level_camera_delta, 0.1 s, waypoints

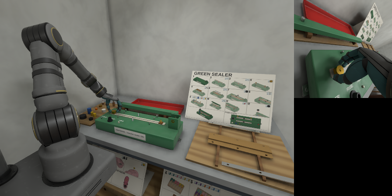R -201 355 779, 0 100 0, 98 0 18, 30, tips 12 18 105, 20 61 106, 5 61 106. Base. Camera 437, -1 34 94, 100 3 0

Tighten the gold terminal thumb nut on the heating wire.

R499501500500413500499t500500500i500500500m500500500 B500501500
